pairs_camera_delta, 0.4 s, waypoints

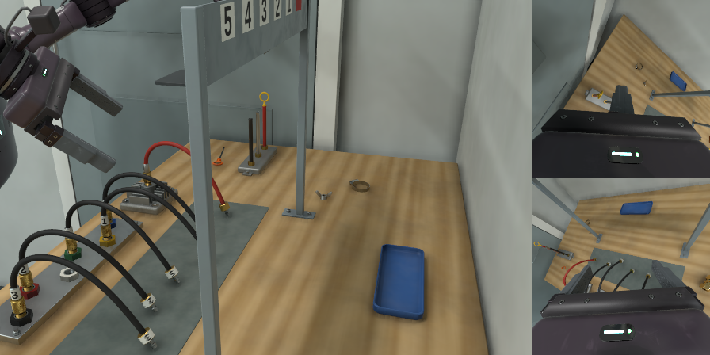R -211 -60 658, 66 48 58, 14 68 -72, 110. L -5 -327 1246, 60 79 8, 10 2 -99, 0. Base. Camera 493, 0 -91 -40

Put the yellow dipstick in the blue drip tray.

R: position x=-1 y=+0 z=+0 rotation rx=+0.0 ry=+0.0 rz=-0.1 | L: position x=-25 y=+69 z=+43 rotation rx=+17.4 ry=+17.3 rz=-2.7 grip=+40 | base forward=+0 left=+0 turn_left=+0.0
